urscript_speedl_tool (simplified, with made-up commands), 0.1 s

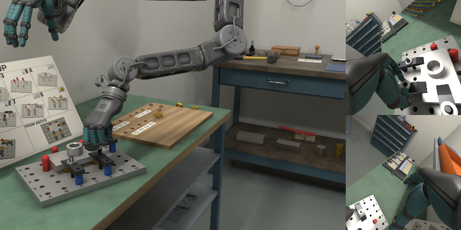R -317 101 850, 0 100 0, -38 0 -93, 96, tips 15 -12 123, 21 106 124, 4 106 125, -13 107 122. L -192 393 864, 1 100 0, 44 0 90, 11, tips 18 -26 106, 19 -59 108, 6 -45 65, -11 -42 58. Base. Camera 471, 0 32 95, 100 -1 0

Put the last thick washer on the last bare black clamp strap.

right: speedl(in_tool([0.000, 0.000, 0.000, 0.00, 0.00, 0.00]), a=5)
right: rq_move(0)
right: set_thumb([0.000, 0.000, 0.000])
right: set_index([0.000, 0.000, 0.000])
right: set_middle([0.000, 0.000, 0.000])
right: set_ring([0.000, 0.000, 0.000])
left: speedl(in_tool([0.000, 0.000, 0.000, -0.04, 0.24, 0.11]), a=5)
left: rq_move(237)
left: set_thumb([0.000, 0.000, 0.000])
left: set_index([0.000, 0.000, 0.000])
left: set_middle([0.000, 0.000, 0.000])
left: set_ring([0.000, 0.000, 0.000])
set_base([0.000, 0.000, 0.00])
